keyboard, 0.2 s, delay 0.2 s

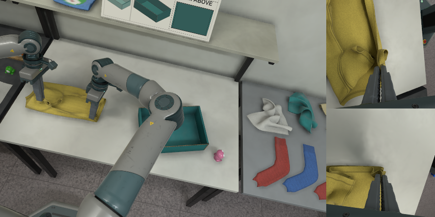R -181 951 530, -21 93 -29, -20 -33 -92, 4. L -403 908 578, -6 96 -28, -20 -29 -94, 4. Base. Camera 1745, 12 84 53, 99 -14 0

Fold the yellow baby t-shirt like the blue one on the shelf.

R> d1 f1 w4 k3 j1 L> d4 f6 w13 k2
